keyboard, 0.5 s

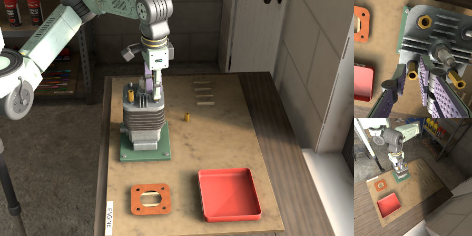R -46 770 1041, 0 100 0, -28 0 96, 19. Base. Camera 1005, 1 64 77, 100 -2 0

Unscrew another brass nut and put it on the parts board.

> e17
